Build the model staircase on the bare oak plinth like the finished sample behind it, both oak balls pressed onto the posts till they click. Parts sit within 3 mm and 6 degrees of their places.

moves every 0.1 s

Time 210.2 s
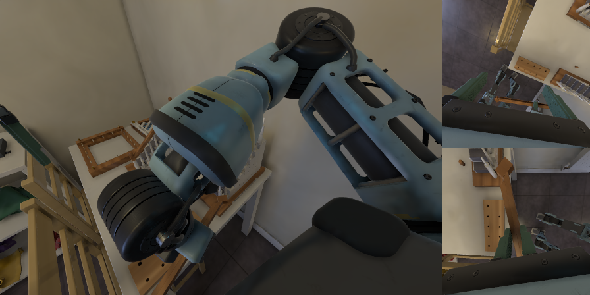C538 R488590284512597523586501448017e535505316 L422540281500600500554500584110e384510220 E471538

R501499500e498469477
Re497471476
Re496473474
R500500501e496474473
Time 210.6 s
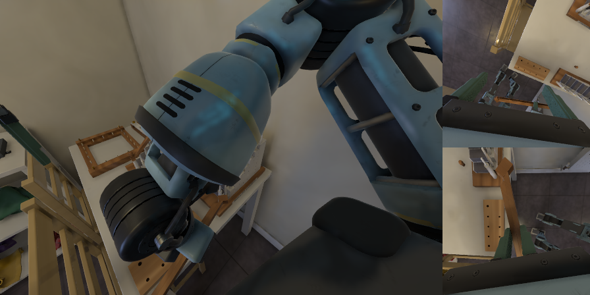C538 R488590284512597523586501448017e533492306 L422540281500600500554500584110e383510220 E471538

R500500501499501499500e496480476
Re497489487
R500500500500500500500
hold
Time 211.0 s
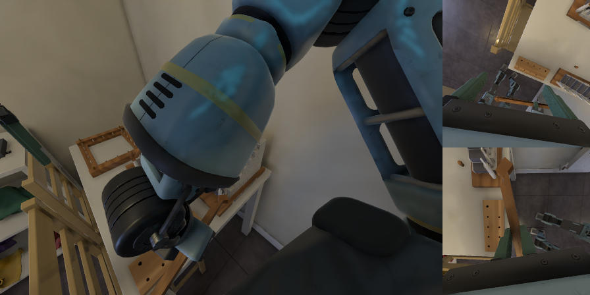C538 R487590285513597522585501448017e532487299 L422541281500600500554500584110e384510220 E471538

hold
hold
B501500498
B503498492
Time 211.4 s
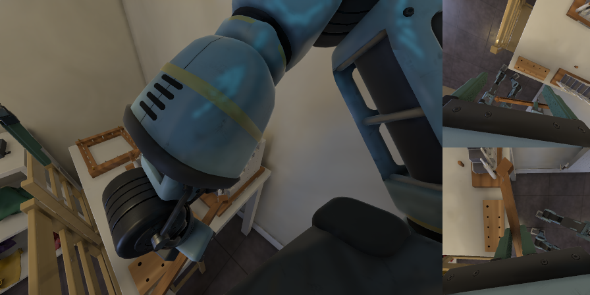C538 R488590285513597522585501448017e532487300 L422541281500600500554500584110e383510219 E471538

B507495481
B512491469
B516487459
B519485450
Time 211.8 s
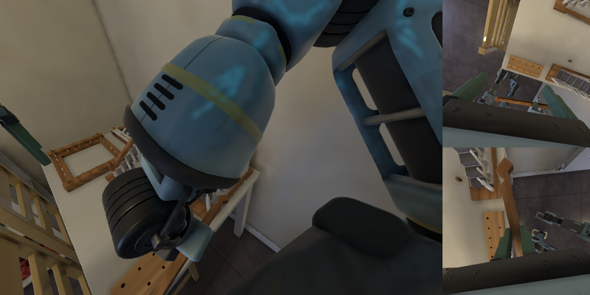C538 R488590285513597522585501448017e530487298 L422541281500600500554500584110e383510216 E471538

R501500501 B522483441
B525480434
B527478429
B528477425
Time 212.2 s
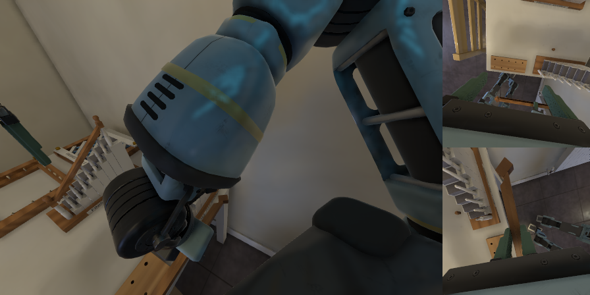C538 R488590285513597522585501448017e529487298 L422541281500600500554500584110e383510214 E471538

B528476422
B528476423
B527477425
B526478427
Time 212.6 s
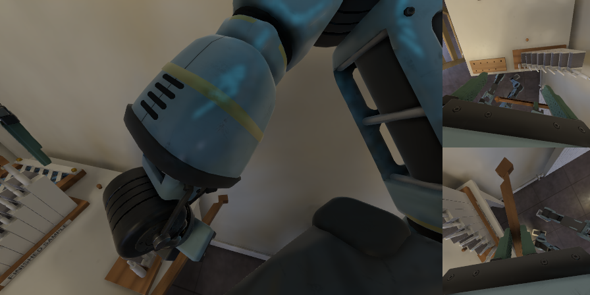C538 R488590285513597522585501448017e529487298 L422541281500600500554500584110e383510214 E471538

B525480432
B523482439
B520484447
B517487455
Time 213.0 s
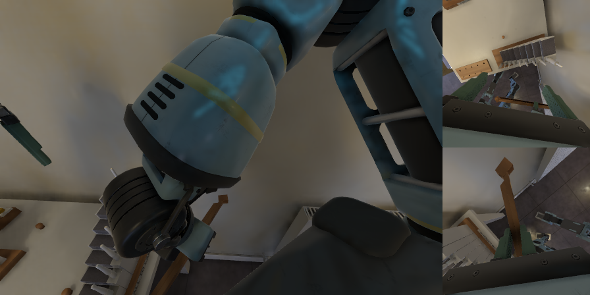C538 R488590285512597522585501448017e530487298 L422541281500600500554500584110e383510216 E471538

B513490465
B509493476
B505497488
hold
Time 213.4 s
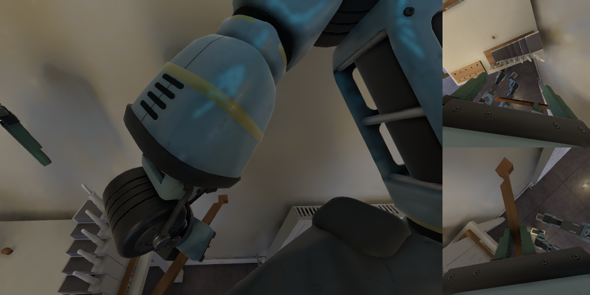C538 R488590285512597522585501448017e532487299 L422541281500600500554500584110e383510219 E471538

hold
hold
hold
hold
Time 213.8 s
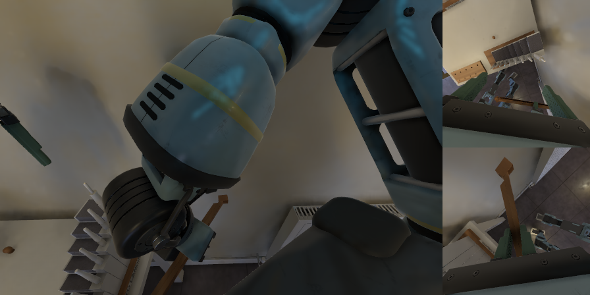C538 R488590285513597522585501448017e532487299 L422541281500600500554500584110e383510220 E471538

hold
hold
E502500
E515500
E541500
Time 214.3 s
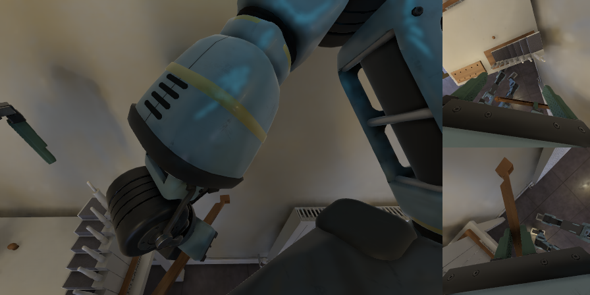C538 R489590285513597522584501445017e534487298 L423541284500600500557500582110e383510224 E473538

E573500
E605500
E630500
E646500
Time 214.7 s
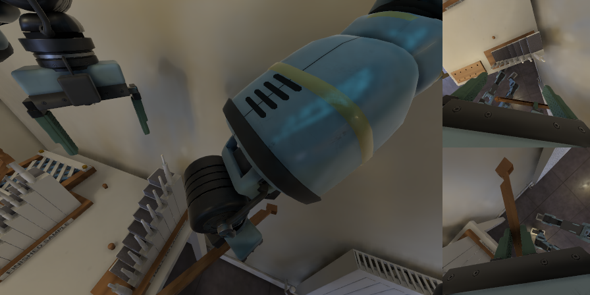C538 R516590285522597514551501414017e562487277 L456541313500600500587500549110e393510276 E499538

E651500
E645500
E628500
E601500
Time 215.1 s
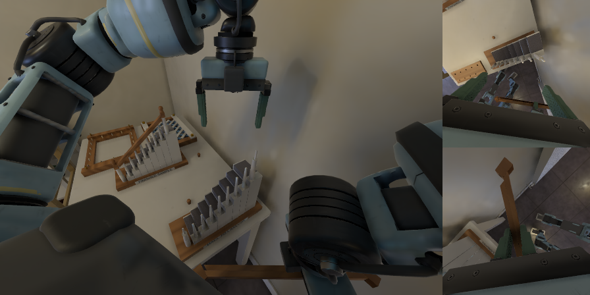C538 R544590269526597500498501400017e579487238 L508541324500600500600500495110e435510326 E531538

E567500
hold
hold
hold
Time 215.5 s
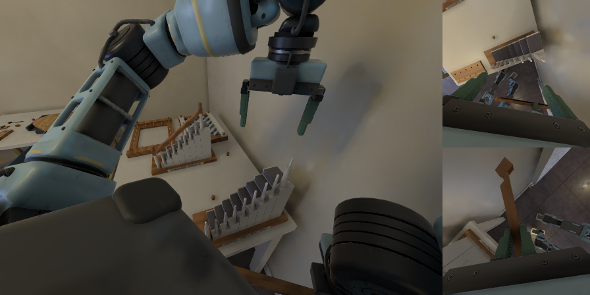C538 R552590258525597494475501403017e579487220 L530541320500600500596500472110e460510339 E544538

hold
hold
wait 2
R496493506502506502500e507504498 L500500500500500500460
R491485512504513505500e515508496 L500500500500500500460
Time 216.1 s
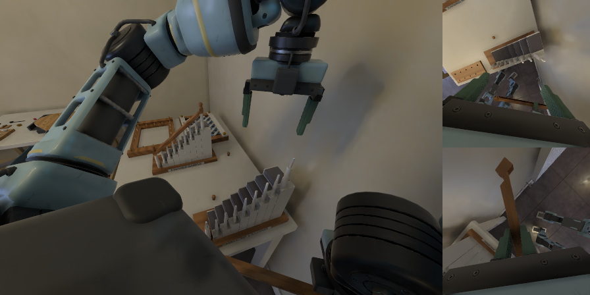C538 R551588260522597495469502405017e580487219 L530541320500600500596500472096e460510339 E544538

R488480517505520507500e522515497 L500500500500500500460
R487478520505526508500e526520499 L500500500500500500460
R486477520505529510500e524522501 L500500500500500500465
R486476519505530510500e514512499
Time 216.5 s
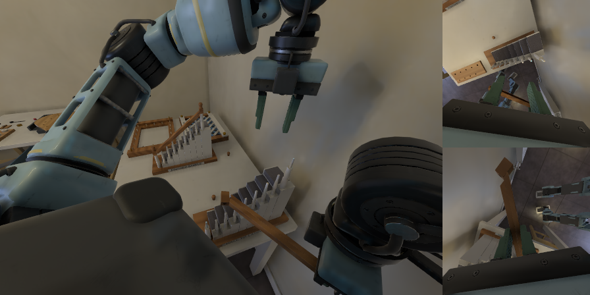C538 R546579267509599496438503421017e590495219 L530541320500600500596500472046e460510339 E544538

R486478518503531511500e503502498
R486479518501531511500
R487479517500531511500
R487480517499531511500
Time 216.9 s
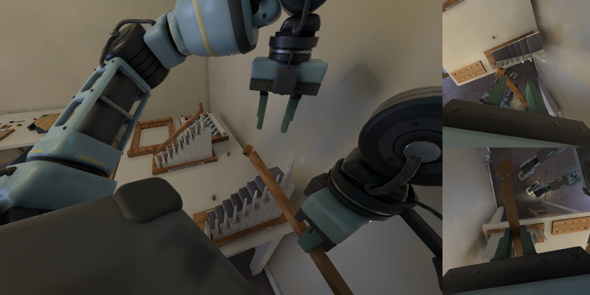C538 R540568276489599498407489464017e591495218 L530541320500600500596500472040e460510339 E544538

R488480516498531511500
R488480516496530511500
R488480516495530512500
R488481516493530512500e495496501
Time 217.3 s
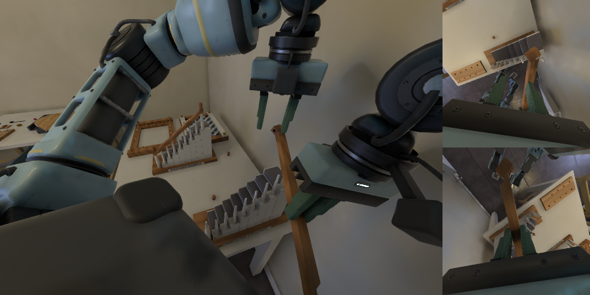C538 R534559283471596501405471510017e590494218 L530541320500600500596500472040e460510339 E544538

R488481516492529512500
R487480516491529512500 L499499502499500499500
R488479516489529512500 L495495509496502496500
R488479516488528512500 L489490517491503492500
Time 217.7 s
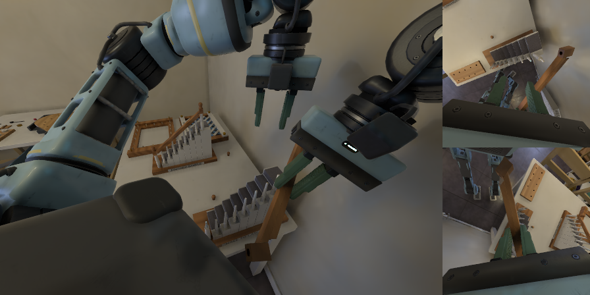C538 R529550290454589503426459554017e587493219 L528539323504600496595495470040e457511340 E544538

R487479517487527512500 L483485522485505487500
R487478517486526512500 L480481523481506483500
R487477517484525513500 L478479521479507481500
R487476518483525513500 L477477516477507481500e465520503
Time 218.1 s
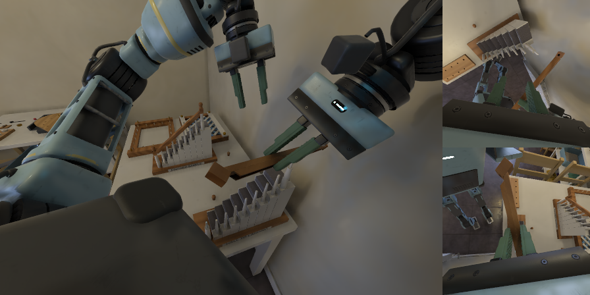C538 R524540297439579505462465586017e585493222 L519531332527590466587462468040e442521343 E544538

R487476519482524513500 L476476508476507482500
R487475519483522513500 L474474499476507483500
R488477518484519511500 L473475486476507484500
R489478516486516509500 L475476476477507486500
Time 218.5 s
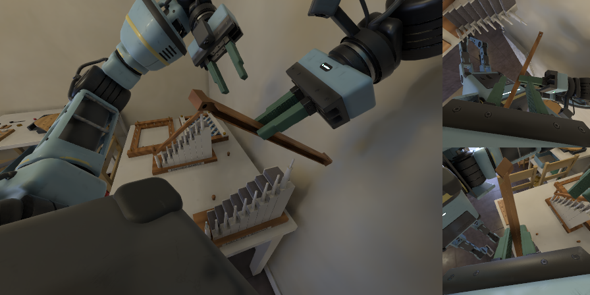C538 R518530306427568507496485599017e580494227 L508520329542563434570432479040e429529343 E544538

R490482513489512507500 L479481471480507488500
R493486510492508506500 L485486469482506490500e477512493
R497492506495504504500 L494494473487504494500
L501500479492502496500
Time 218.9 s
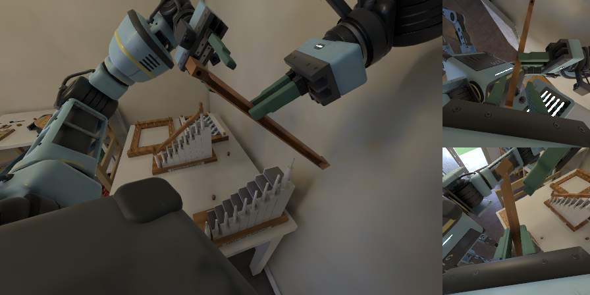C538 R516524309423563508507496600017e577495230 L503515317543540419559420492040e419534341 E544538

L503502488496501498500
hold
hold
hold
L505506495
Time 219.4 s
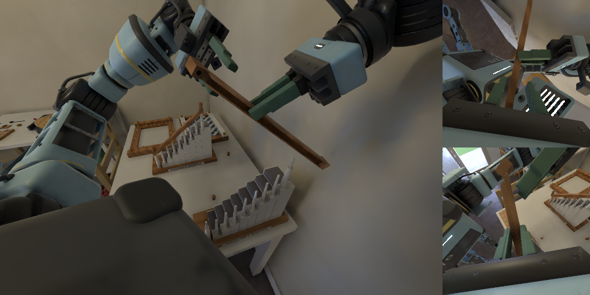C538 R516524309423563508507496600017e577495230 L503515316543538418558419493040e418535341 E544538

R500500500 L510512489500499500500
L511512485
L510509484500499499500
L508507486
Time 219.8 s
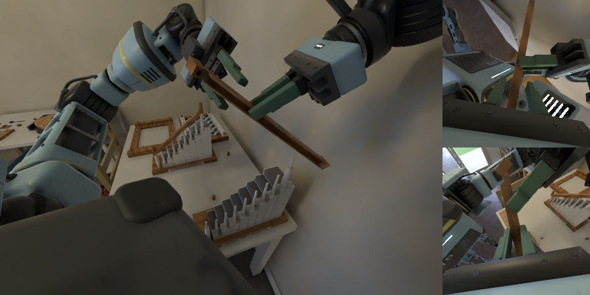C538 R516524309423563508507496600017e577495231 L508520310544538419558419494040e418537341 E544538

L505505490
hold
L501501499
L500500500500500500460
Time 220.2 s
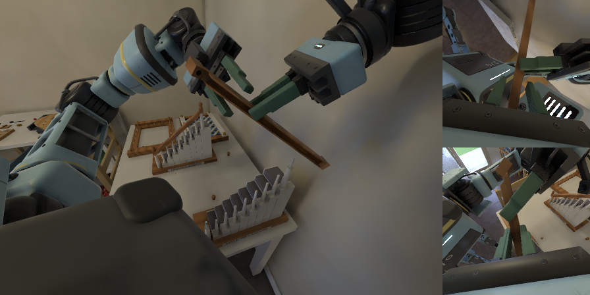C538 R516524309423563508507496600017e577495231 L509521307545537419558418494040e418537341 E544538

L500500500
hold
hold
hold
